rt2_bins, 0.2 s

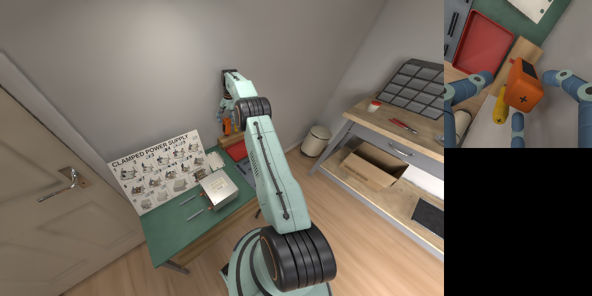R 627 -287 224, -1 1 -100, 100 1 -1, 71, tips 0 -43 146, 38 21 147, -38 21 147. Base. Camera 34 165 769, 56 -39 -73, -57 -82 0

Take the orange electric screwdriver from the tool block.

0 128 128 96 128 128 128 145 128 132 128 125 127 128 131 127 128 128 128 128
